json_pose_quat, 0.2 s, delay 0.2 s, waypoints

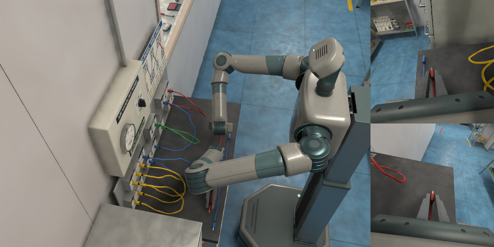R 472 -235 37, 4 -71 -70, -100 -7 0, 16. L 445 285 37, -2 70 -71, 100 4 0, 16. Base. Camera 325 1038 1515, 18 -63 -75, -97 -23 -4
{"right": {"position": [0.472, -0.235, 0.037], "rotation": [0.263, 0.674, -0.631, 0.280], "gripper": 0.016}, "left": {"position": [0.445, 0.285, 0.037], "rotation": [0.272, -0.641, -0.667, -0.265], "gripper": 0.016}, "base": [0.000, 0.000, 0.000]}

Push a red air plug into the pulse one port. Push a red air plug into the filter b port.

{"right": {"position": [0.502, -0.259, 0.141], "rotation": [0.241, 0.722, -0.574, 0.301], "gripper": 0.000}, "left": {"position": [0.477, 0.258, 0.140], "rotation": [0.251, -0.681, -0.627, -0.284], "gripper": 0.000}}
